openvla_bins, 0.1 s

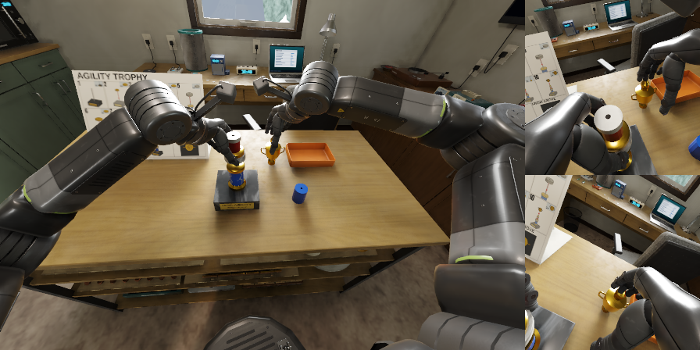R 26 -109 534, -28 68 68, -7 -72 69, 86, tips 15 -4 125, 21 97 126, 3 97 126, -12 98 122, -27 94 107. L -73 -57 466, 42 59 69, 14 71 -69, 50, tips 15 -15 124, 21 -80 125, 3 -81 125, -12 -75 122, -27 -77 110. Base. Camera 469, 5 -70 -71

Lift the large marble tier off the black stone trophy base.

124 141 119 127 118 136 229 128 128 128 128 128 128 128 128 128 128 128 128 128 128 128 128 121 120 128 128 128 93 128 128 128 128 128 128 128 128 128 128 128 128 128 128 128 128 128 128
